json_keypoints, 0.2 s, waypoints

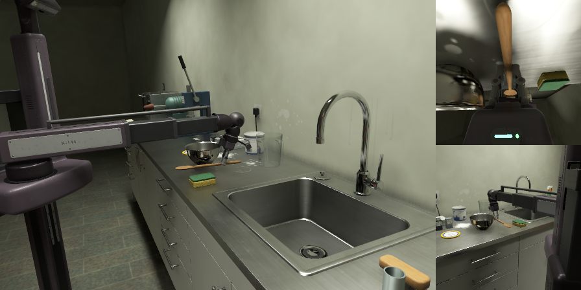R 558 532 949, -27 -21 -94, 60 -80 0, 11. Camera 1045 -699 1345, -37 90 -23, 93 37 -5
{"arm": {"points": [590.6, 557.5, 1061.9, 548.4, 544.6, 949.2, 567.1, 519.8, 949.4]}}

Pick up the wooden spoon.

{"arm": {"points": [591.3, 557.7, 1089.9, 552.1, 540.2, 977.4, 564.1, 524.2, 977.5]}}
